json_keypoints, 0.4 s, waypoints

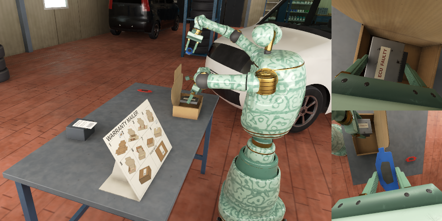R 591 -284 1196, 25 17 -95, 95 17 28, 47. L 512 -67 907, 37 4 -93, 9 -100 -1, 97. Base. Camera 159 1520 1571, 28 -86 -43, -94 -33 4
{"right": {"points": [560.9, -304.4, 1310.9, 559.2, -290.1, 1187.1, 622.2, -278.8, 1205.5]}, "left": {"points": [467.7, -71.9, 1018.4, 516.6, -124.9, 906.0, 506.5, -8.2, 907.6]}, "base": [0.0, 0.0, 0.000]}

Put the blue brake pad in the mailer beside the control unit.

{"right": {"points": [560.2, -304.2, 1312.0, 563.5, -289.1, 1189.7, 616.7, -279.4, 1205.3]}, "left": {"points": [478.5, -70.9, 957.8, 527.5, -119.6, 846.1, 518.4, -12.9, 846.9]}, "base": [-0.1, -0.2, 0.000]}
